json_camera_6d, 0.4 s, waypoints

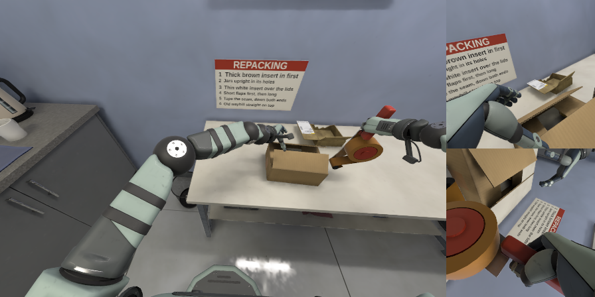R 565 -82 578, 50 -16 85, -85 -32 43, 0, tips 14 35 101, 14 44 103, 4 27 90, -7 21 80. L 265 -37 643, 64 53 56, -22 82 -53, 81, tips 13 9 104, 18 -88 105, 3 -87 105, -11 -88 102. Base. Head 2 46. Camera 647, 0 -69 -72
{"right": {"position": [0.565, -0.082, 0.578], "rotation": [-0.199, 0.935, 0.295, -0.846, -0.315, 0.431], "gripper": 0.000, "thumb": [0.014, 0.035, 0.101], "index": [0.014, 0.044, 0.103], "middle": [0.004, 0.027, 0.090], "ring": [-0.007, 0.021, 0.080]}, "left": {"position": [0.265, -0.037, 0.643], "rotation": [0.738, -0.217, -0.639, -0.216, 0.821, -0.528], "gripper": 0.081, "thumb": [0.013, 0.009, 0.104], "index": [0.018, -0.088, 0.105], "middle": [0.003, -0.087, 0.105], "ring": [-0.011, -0.088, 0.102]}, "base": [0.000, 0.000, 0.000], "head": [0.039, 0.802]}

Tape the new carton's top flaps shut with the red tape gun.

{"right": {"position": [0.565, -0.083, 0.577], "rotation": [-0.198, 0.936, 0.292, -0.845, -0.314, 0.432], "gripper": 0.000, "thumb": [0.016, 0.052, 0.093], "index": [0.017, 0.032, 0.098], "middle": [0.004, 0.022, 0.084], "ring": [-0.007, 0.017, 0.076]}, "left": {"position": [0.265, -0.023, 0.657], "rotation": [0.742, -0.208, -0.637, -0.219, 0.823, -0.524], "gripper": 0.068, "thumb": [0.013, 0.001, 0.104], "index": [0.018, -0.076, 0.105], "middle": [0.003, -0.078, 0.105], "ring": [-0.011, -0.079, 0.102]}, "base": [0.000, 0.000, 0.000], "head": [0.052, 0.810]}
